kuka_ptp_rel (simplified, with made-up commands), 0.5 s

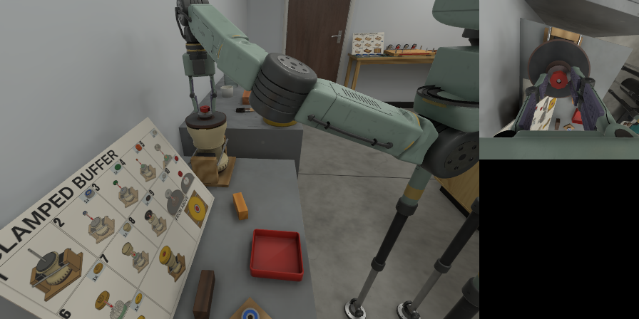R joints -10 110 76 67 76 110 22, 755 -249 247, 0 0 -100, -99 -12 0, 40. Torso joints 612. Camera 620 438 470, 4 -85 -52, -100 -3 -4

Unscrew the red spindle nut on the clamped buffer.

PTP_REL {A1 0.16, A2 -0.83, A3 -1.31, A4 0.00, A5 1.24, A6 0.71, A7 57.01}
SET_torso({t1 -0.9})
